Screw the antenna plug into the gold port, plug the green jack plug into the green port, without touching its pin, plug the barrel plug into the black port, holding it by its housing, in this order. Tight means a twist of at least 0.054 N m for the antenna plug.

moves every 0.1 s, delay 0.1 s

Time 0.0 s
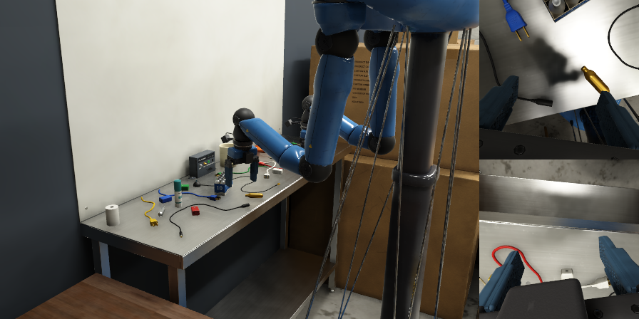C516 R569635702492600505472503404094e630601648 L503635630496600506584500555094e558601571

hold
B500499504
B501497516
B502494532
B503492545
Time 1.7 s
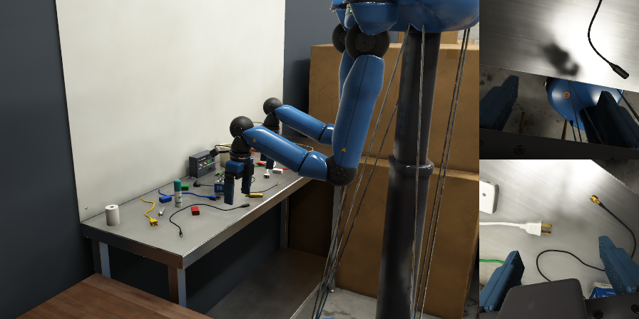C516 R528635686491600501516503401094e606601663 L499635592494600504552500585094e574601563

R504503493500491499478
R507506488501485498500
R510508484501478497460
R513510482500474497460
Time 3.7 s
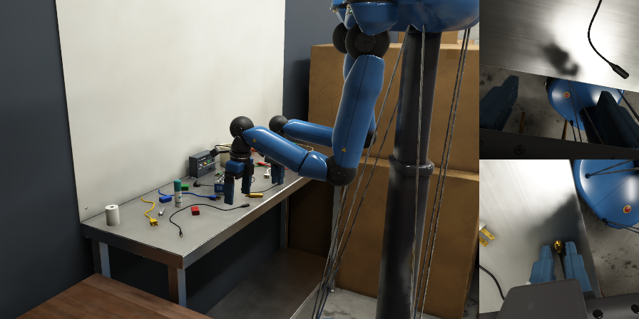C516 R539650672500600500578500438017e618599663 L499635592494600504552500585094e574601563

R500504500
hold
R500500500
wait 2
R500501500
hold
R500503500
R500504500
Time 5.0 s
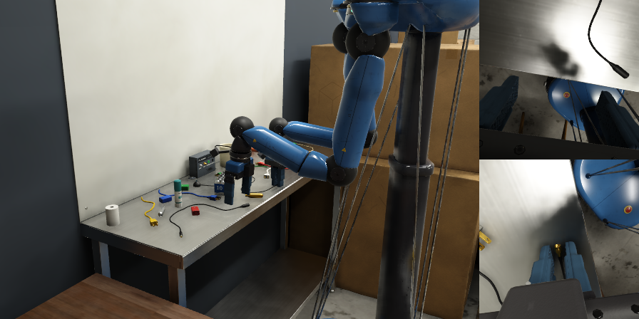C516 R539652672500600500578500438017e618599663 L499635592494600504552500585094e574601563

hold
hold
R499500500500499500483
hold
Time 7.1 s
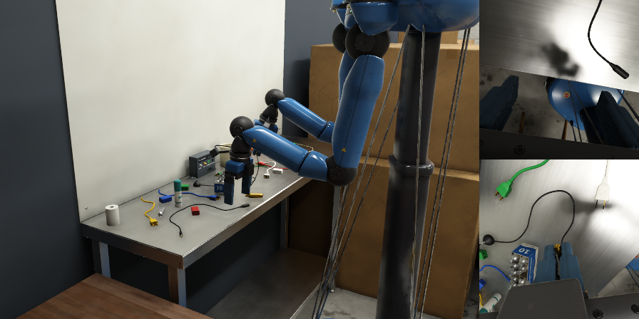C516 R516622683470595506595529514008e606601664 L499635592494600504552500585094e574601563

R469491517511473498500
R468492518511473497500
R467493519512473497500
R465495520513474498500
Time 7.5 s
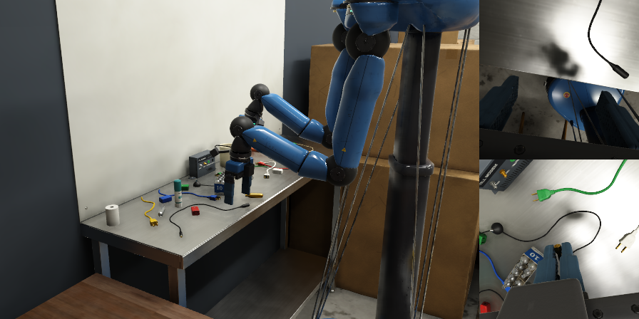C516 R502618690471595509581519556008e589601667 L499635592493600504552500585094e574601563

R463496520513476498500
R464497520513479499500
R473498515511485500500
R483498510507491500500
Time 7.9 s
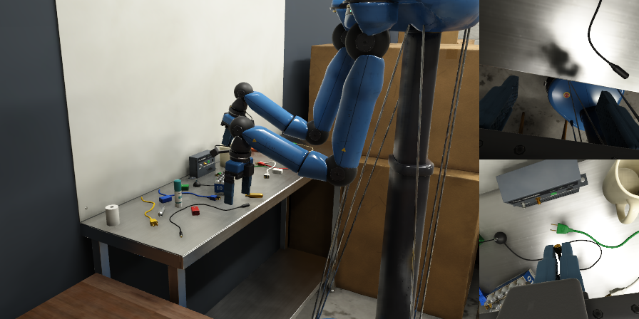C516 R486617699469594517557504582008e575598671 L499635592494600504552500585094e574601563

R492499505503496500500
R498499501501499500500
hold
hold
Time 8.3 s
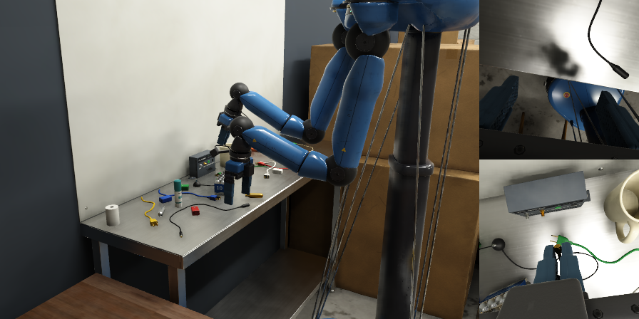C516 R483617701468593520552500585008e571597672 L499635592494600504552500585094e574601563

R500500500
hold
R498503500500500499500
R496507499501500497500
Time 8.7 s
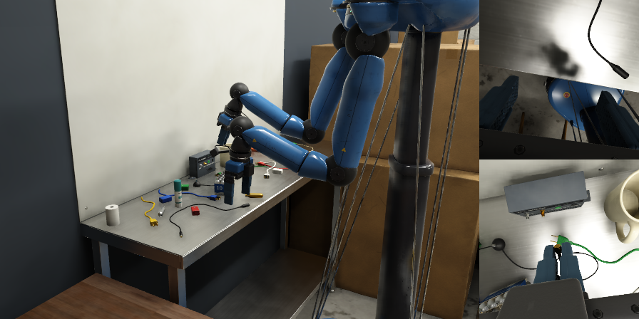C516 R483617701468593520552500585008e571597672 L499635592494600504552500585094e574601563

R492514498502501492500
R488522498502502488500
R486526498503503485500
R486526498503503484500
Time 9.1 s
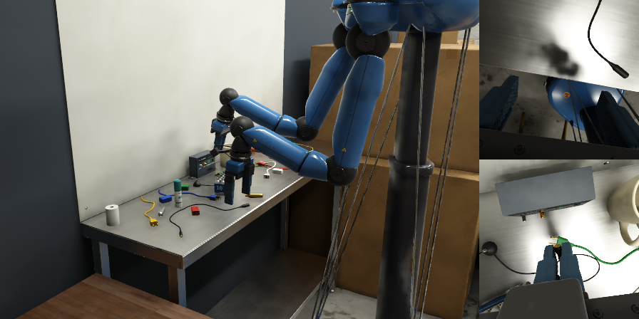C516 R478625700482596523553490584008e565595672 L500635592493600504552500585094e574601563

R487524499503502484500
R489521500503502484500
R492517501503502485500
R494514501502502488500
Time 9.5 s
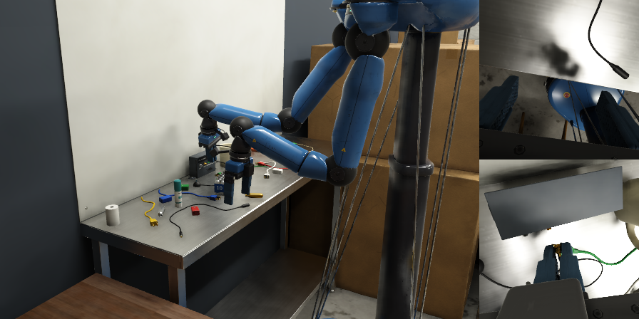C516 R473635700508596528551472581008e549587672 L499635592494600504552500585094e574601563

R496511501501501492500
R497506501
R499502501
hold
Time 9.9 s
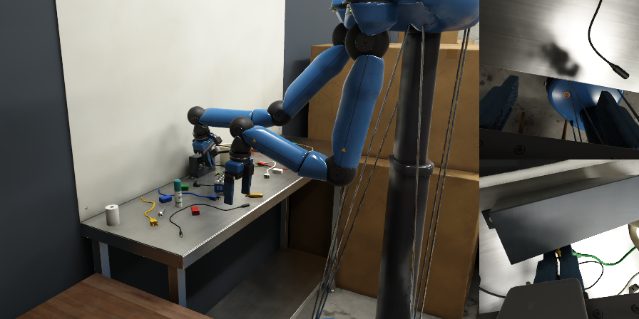C516 R471640701518594529549466580008e540580673 L499635592494600504552500585094e574601563

R501500500
hold
hold
hold
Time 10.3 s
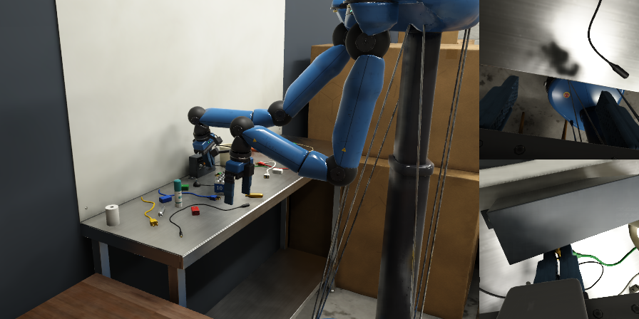C516 R471640701518594529549466580008e540580673 L499635592494600504552500585094e574601563

hold
R499500501
R498500501500501500500
R497499501
R497499502
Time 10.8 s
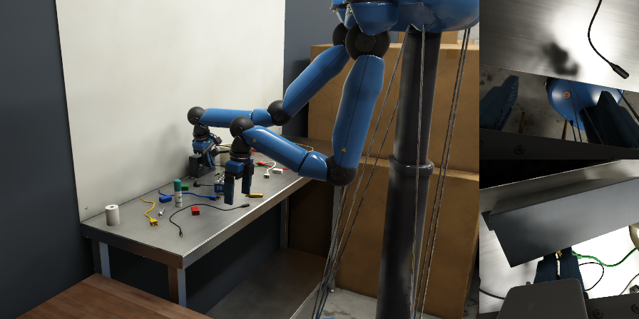C516 R471640701518594529550466580008e539580673 L499635592494600504552500585094e574601563

R497500502
R497500502
hold
R496500503499500501500
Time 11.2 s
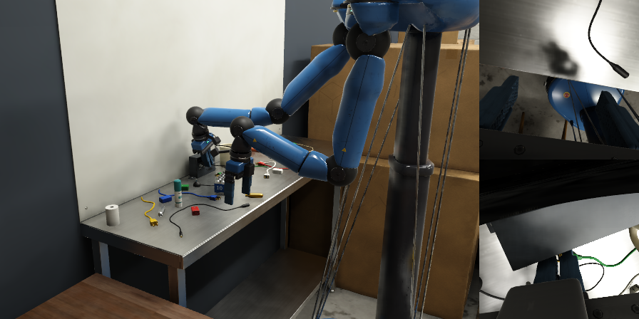C516 R470640701519594529550466580008e538578674 L500635592493600504552500585094e574601563

R496500503494500505500
R496500502489500509500
R496500502487499510500
R496500503487499510500
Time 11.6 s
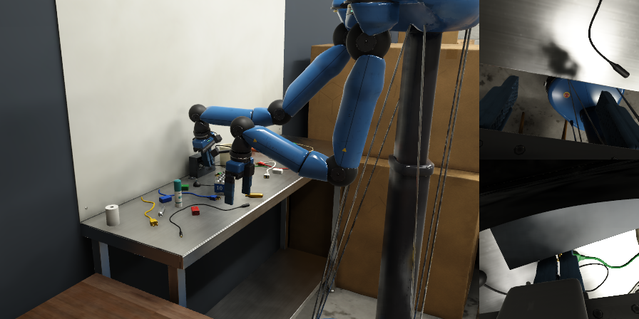C516 R470640701513597519552477582008e541580676 L500635592493600504552500585094e574601563

R496500503487500510500
R496500502487500510500
R496501502487500510500
R496501502487500510500
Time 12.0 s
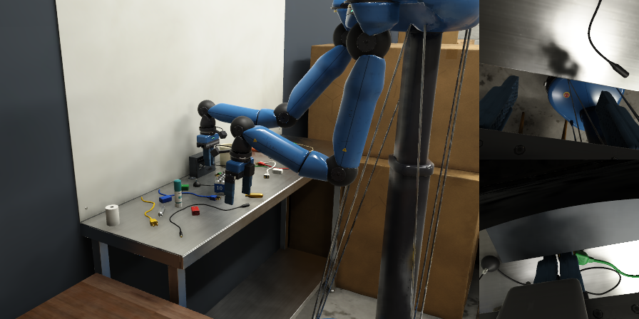C516 R470640701500600498553502585008e546584680 L500635592493600504552500585094e574601563

R496500502487500510500
R496500502486501510500
R496500502486501510500
R496500502487500510500
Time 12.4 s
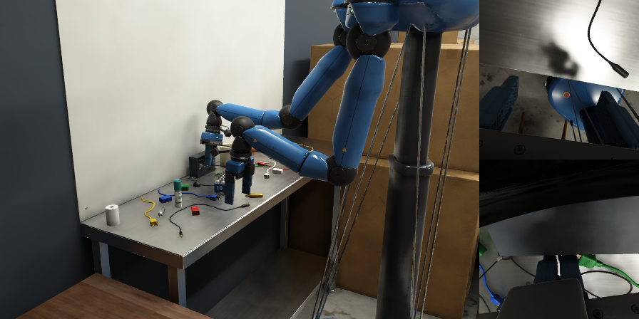C516 R470640701486596476551528581008e551586685 L500635592493600504552500585094e574601563

R496500502487500510500
R496500502488501509500
R496500502493501506500
hold
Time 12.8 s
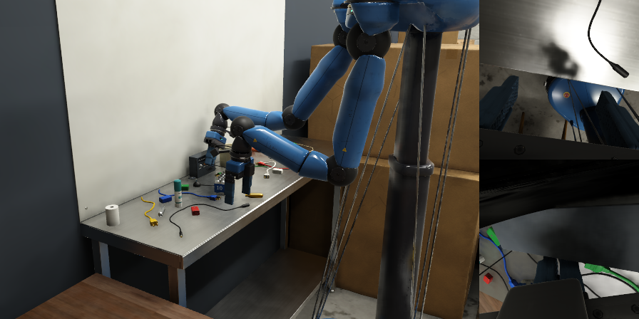C516 R470640701474586456546551573008e555587688 L500635592493600504552500585094e574601563

hold
R498500501
R501500499
hold
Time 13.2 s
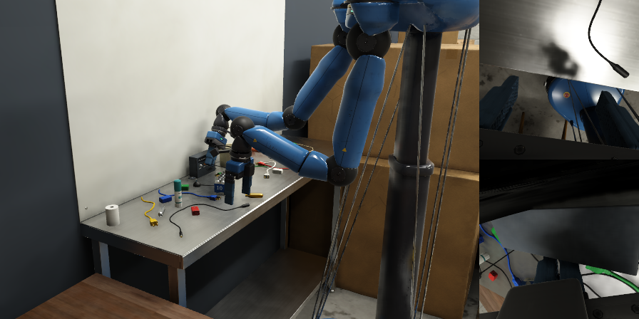C516 R470640701472585455545553572008e556588689 L500635592493600504552500585094e574601563

R501500499
hold
hold
R501499499
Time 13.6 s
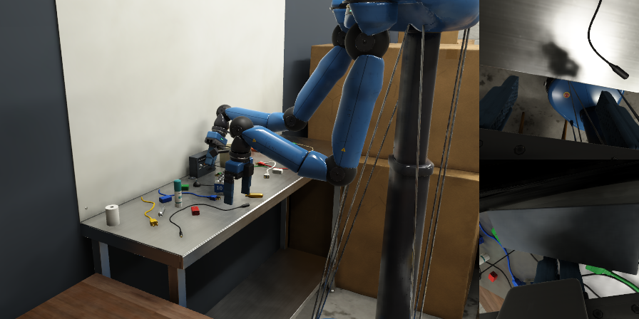C516 R470640701471585455545553572008e557588688 L499635592494600504552500585094e574601563

hold
hold
hold
R501501501
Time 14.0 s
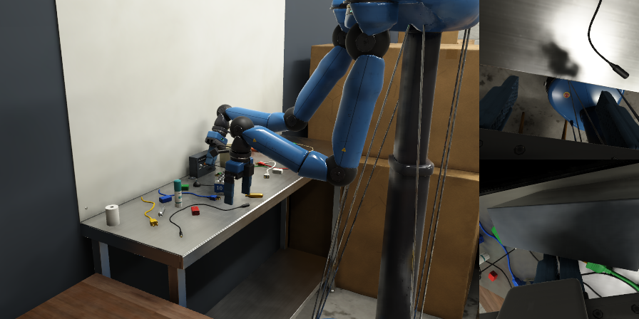C516 R470640700471585455545553572008e557588688 L499635592494600504552500585094e574601563

R501501501500499499500
R500500501
hold
R499500501
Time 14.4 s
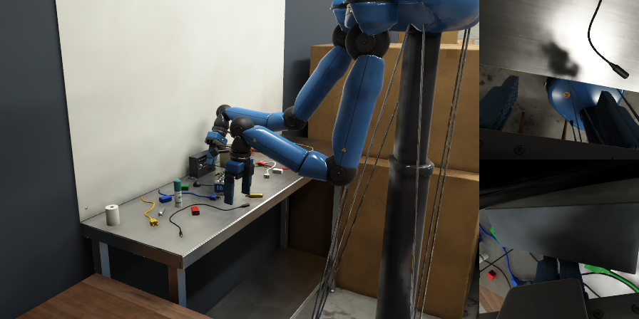C516 R470640701473585455545553572008e556588688 L499635592494600504552500585094e574601563

R498500502
R498499502
hold
R499500501
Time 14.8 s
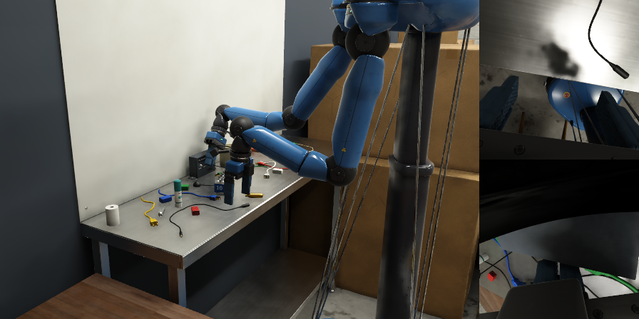C516 R469640701473585455545553572008e555587689 L499635592494600504552500585094e574601563

hold
hold
hold
R500501501509500495500
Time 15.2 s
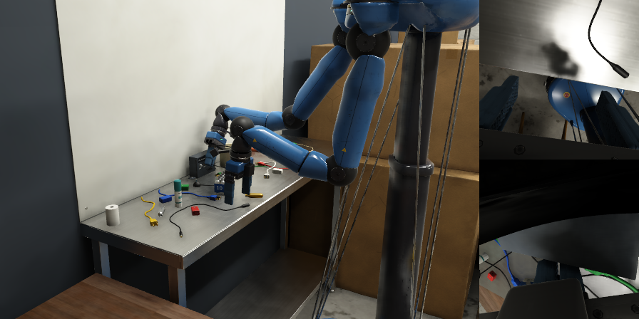C516 R469640701473585455545553572008e555587689 L500635592493600504552500585094e574601563

R500501501519500489500
R500501501524501485500
R500501501527501483500
R500501501528500483500
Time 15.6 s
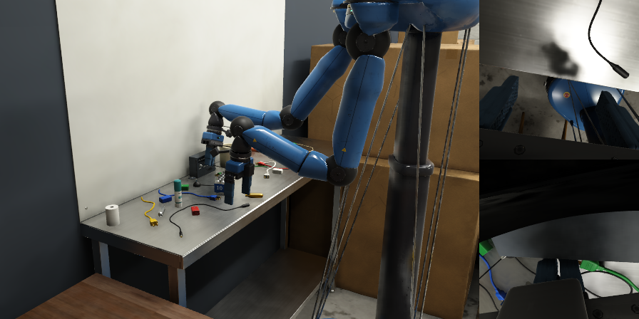C516 R469640701486596477551527582008e551586684 L499635592493600504552500585094e574601563

R500500501526499483500
R499500501524499485500
R499499501521500487500
R498499501513500493500
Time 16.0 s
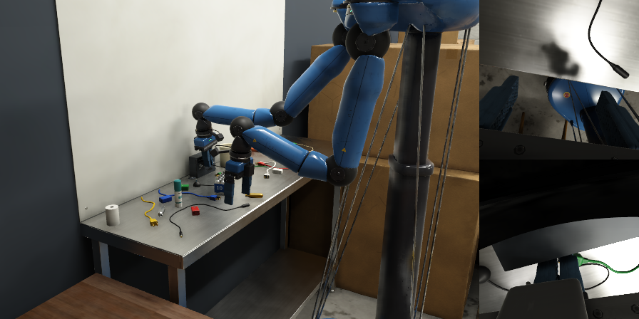C516 R470640702512598518551478583008e541581676 L499635592493600504552500585094e574601563

R498499501503499499500
R498499501494499504500
R498500500488500508500
R498500500486500509500
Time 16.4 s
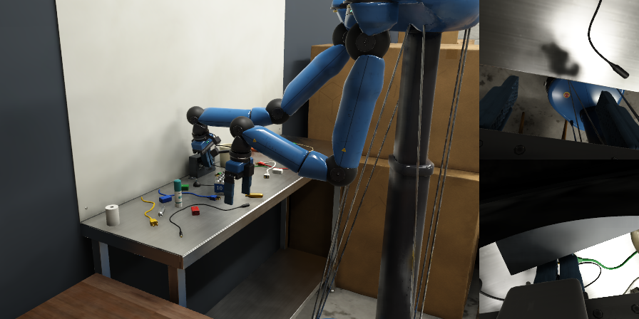C516 R470640702517595525550470581008e539579675 L499635592494600504552500585094e574601563

R498500500486500509500
R498500500486500509500
R498500500486500510500
R498500500486500510500
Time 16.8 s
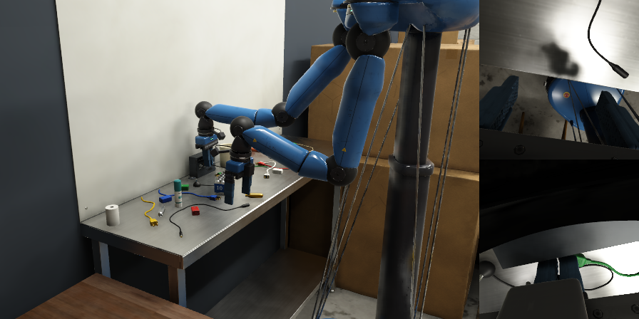C516 R469640702504600503553495585008e545583679 L500635592493600504552500585094e574601563

R498500500486500509500
R498500500486500509500
R498500500486500510500
R498500501486500510500
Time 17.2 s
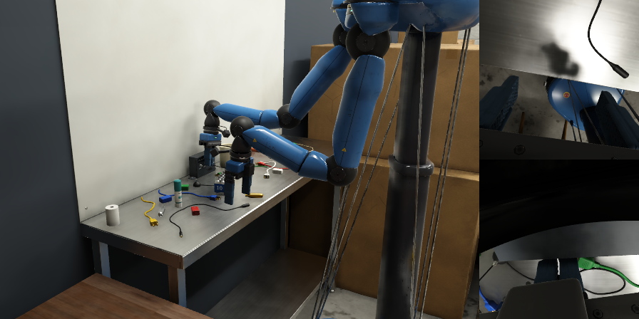C516 R469640701490598482551521583008e550585684 L500635592493600504552500585094e574601563

R498500501486501509500
R498500501486501509500
R498500501487500509500
R498500501492500505500
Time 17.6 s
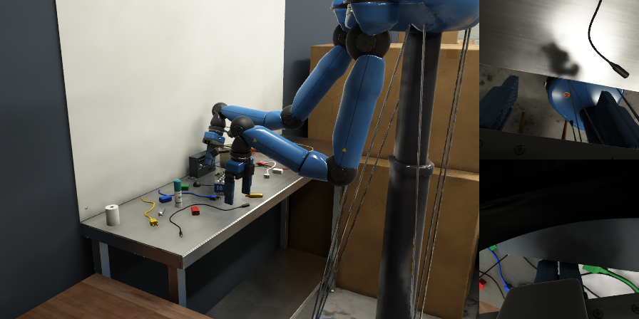C516 R469640701477589461547546576008e554587688 L500635592493600504552500585094e574601563

hold
hold
hold
R500500500500501501500
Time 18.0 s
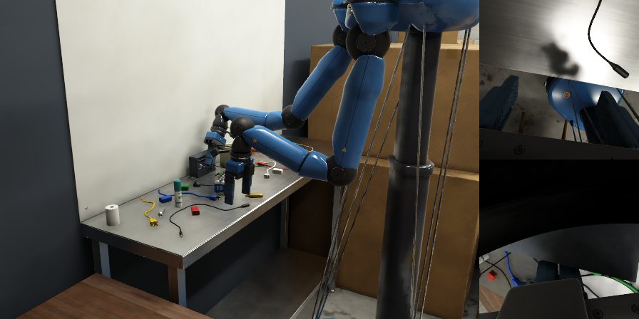C516 R469640701473585454545553572008e554587689 L500635592493600504552500585094e574601563

R501500499
R502500499
hold
hold
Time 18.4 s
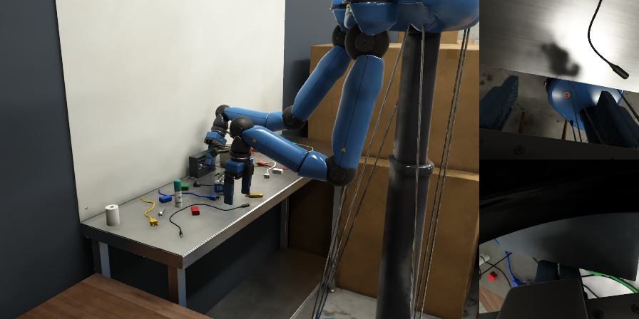C516 R469640701472585455545553572008e556588689 L499635592494600504552500585094e574601563

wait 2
R501500500500500500510
R500501500503500500507
R499503500516505503500
R499504500530510507500
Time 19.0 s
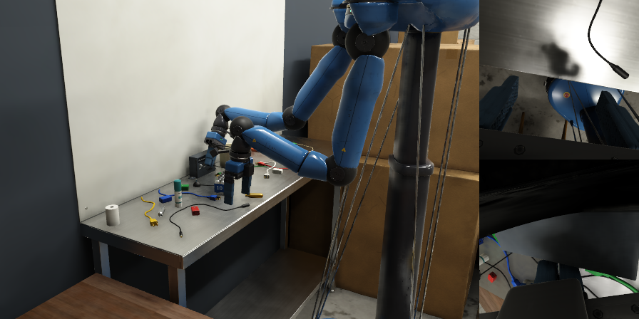C516 R469640701472586456545552573012e556588688 L499635592494600504552500585094e574601563

R500502501537510509500
R499501502541507509500
R499501502543504507500
R499500503541501502500
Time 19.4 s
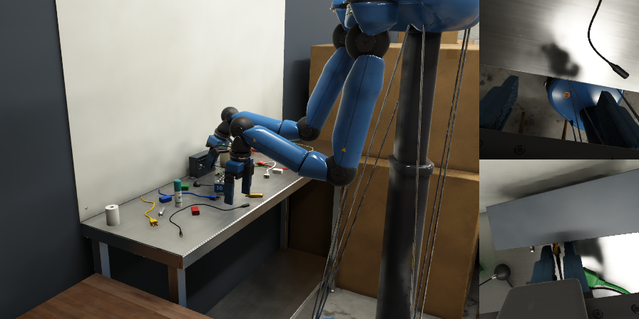C516 R469642702459591509551515585015e569596674 L499635592494600504552500585094e574601563

R499499503537498497486
R499499502524498496500
R499499500509499498500
hold
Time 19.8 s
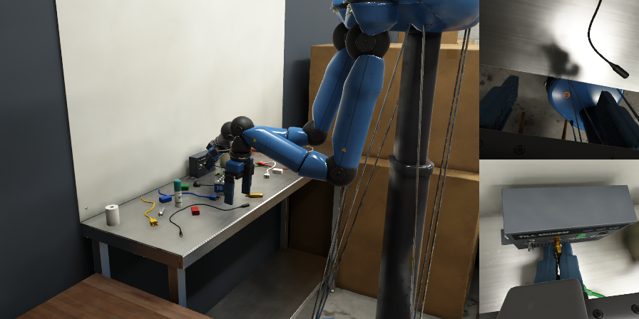C516 R469642703459575552550470581008e572598667 L499635592494600504552500585094e574601563

R499499499499500501500
R499500498489500507500
R498501497476500515500
R498501497468500520500
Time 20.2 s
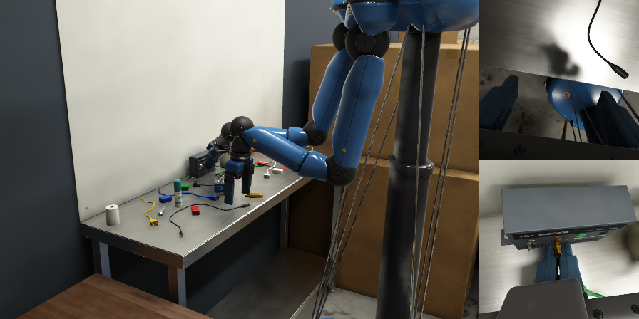C516 R469642703456576548551477583008e574598667 L499635592494600504552500585094e574601563

R498500497465500522500
R498500497465501521500
R498499497467502520500
R498499497469502518500
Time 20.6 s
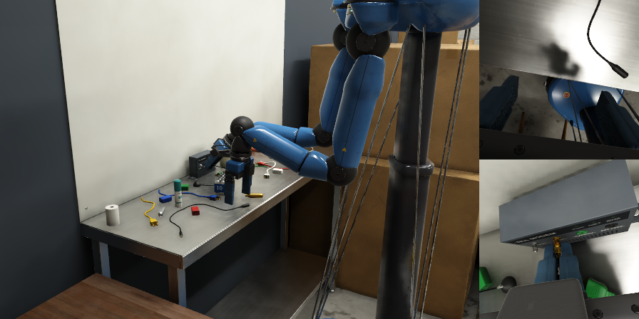C516 R468642701431572507548538579008e583600670 L500635592493600504552500585094e574601563

R498499498470501518500
R499499498472501517510
R499499500482501510507
hold
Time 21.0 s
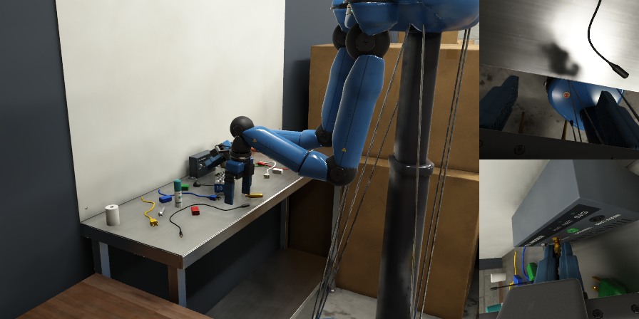C516 R467641700413546480531581551008e586600672 L499635592494600504552500585094e574601563

hold
hold
hold
R501501500501500499500
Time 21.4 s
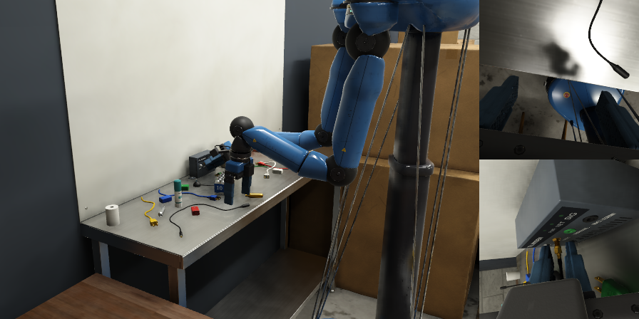C516 R467641700412543478529584546018e585600673 L499635592494600504552500585094e574601563

R501501500511500493500
R501502500523500486500
R501502500529500482500
R501501502531500480500
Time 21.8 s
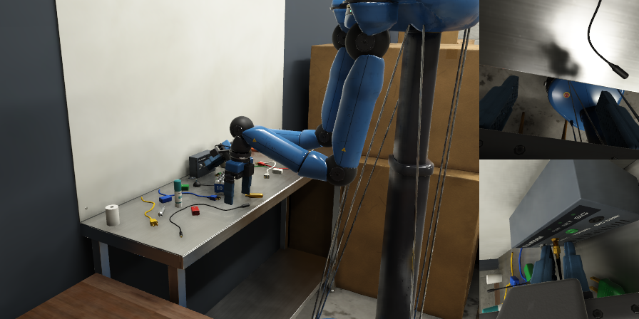C516 R467641701418555486537571560015e586601672 L499635592494600504552500585094e574601563

R501501503532500480500
R502501504534500479500
R502501505536500477500
R502500505538500476500
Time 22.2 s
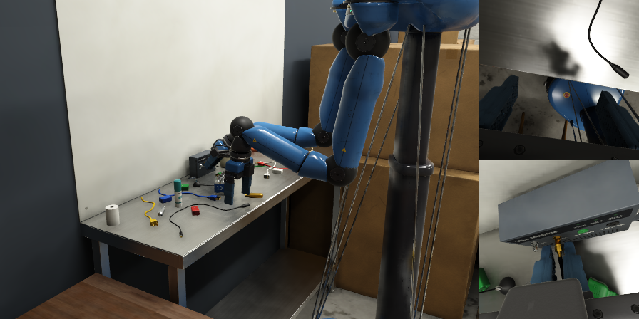C516 R468642701438576519551520583015e581600670 L499635592494600504552500585094e574601563

R503499504541500475500
R502498503541500474500
R502498502538500476500
R501497502529500482485
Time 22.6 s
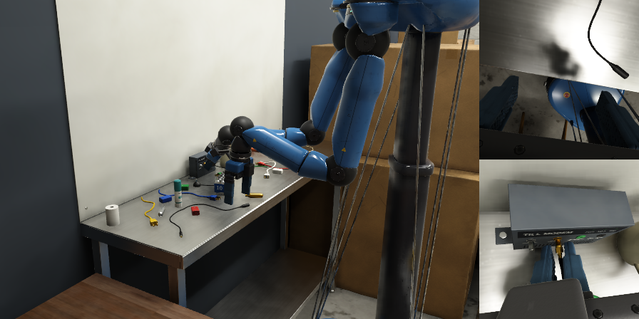C516 R469642703467568565546451574015e568597665 L499635592493600504552500585094e574601563

R501498501514500491500
hold
hold
hold
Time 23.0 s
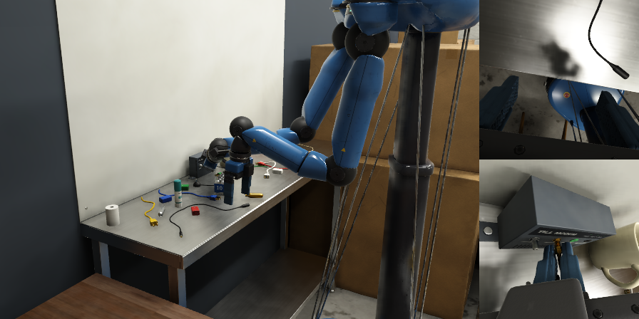C516 R469641704477553582536427558008e561594662 L499635592494600504552500585094e574601563

hold
R500502499493500504500
R500504498479500512500
R499505498467500519500
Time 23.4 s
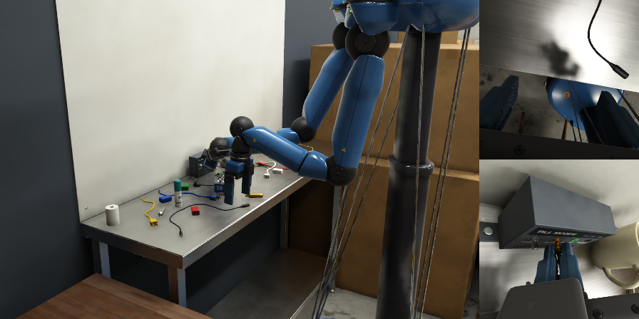C516 R469641704475555579538430561008e562594663 L499635592494600504552500585094e574601563

R499505497461500524500
R498504496459501525500
R498503496460501524500
R498503496463501523500
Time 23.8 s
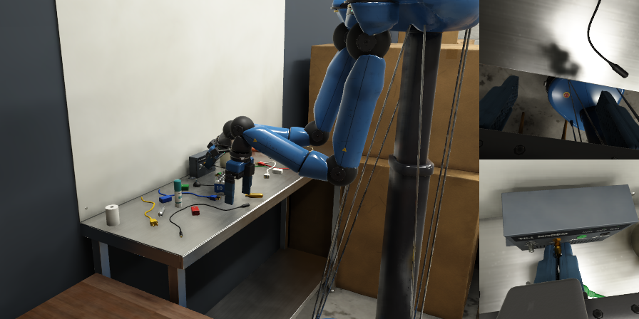C516 R468641703451578540552488585008e576599668 L500635592493600504552500585094e574601563

R498502496465501521500
R499501496467501520500
R499501496468501519500
R499500497469501518500
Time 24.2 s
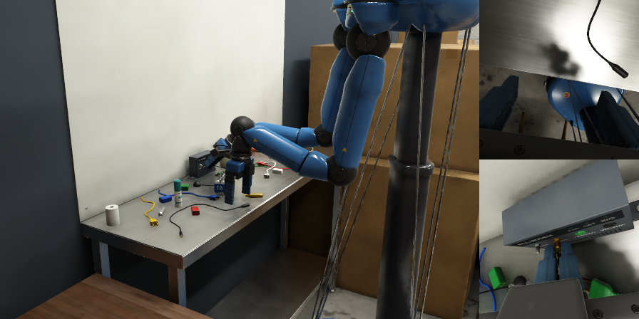C516 R467641701426567499545550574008e585600671 L500635592493600504552500585094e574601563

R499500497471501516510
R499500498482501510507
R500501499
hold
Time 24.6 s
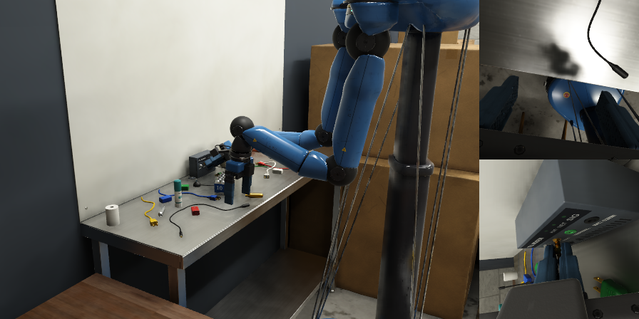C516 R467640701412542478528583547008e586600673 L500635592493600504552500585094e574601563

R500502499499500499500
hold
R500499501501500499500
R501500501512500493500
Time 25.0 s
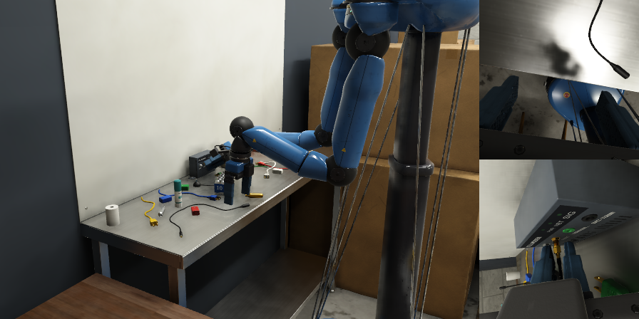C516 R467641700412543477529584546015e585600673 L499635592494600504552500585094e574601563

R501502501523500486500
R501502501529500482500
R501501502531500481500
R501501503532500480500
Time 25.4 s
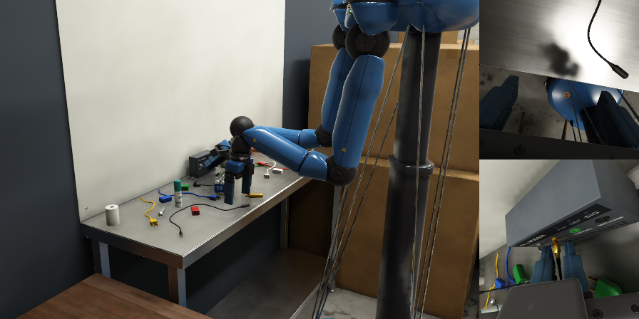C516 R467642701422562493542560568015e585600671 L499635592494600504552500585094e574601563

R502501504534500479500
R502501505536500478500
R502500505539500476500
R503499504541500474500
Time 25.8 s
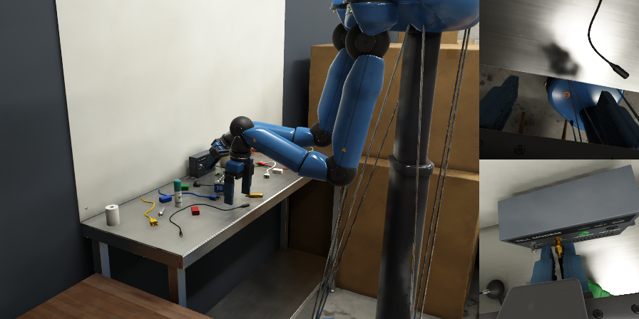C516 R468642702445578530552504585015e579599669 L499635592494600504552500585094e574601563

R503498503541501474500
R502498503538501476500
R501497502529500482485
R501498500514500491500
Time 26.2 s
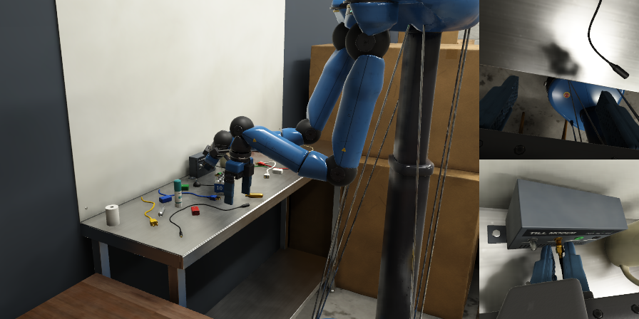C516 R469642704473561575541437566015e564595664 L499635592494600504552500585094e574601563

R501499500503500498500
hold
hold
hold
